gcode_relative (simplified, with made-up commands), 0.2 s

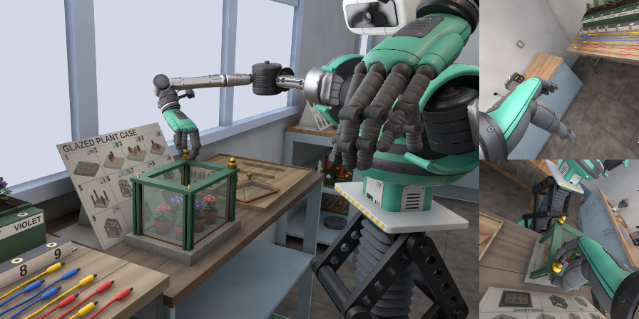R 435 -398 210, 0 0 -100, -59 81 0, 32, tips 15 23 124, 24 70 125, 6 71 125, -10 40 66, -22 39 60. L 299 484 450, 0 1 -100, -91 -42 0, 96, tips 15 12 123, 21 -106 124, 4 -106 125, -13 -107 122, -28 -104 102. Base. Camera 528 887 550, -19 -95 -26, -98 18 5

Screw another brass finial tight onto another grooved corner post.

T1 G91 G1 X-0.6 Y0.3 Z-1.2 A0.0 B0.0 C0.0 S32.4
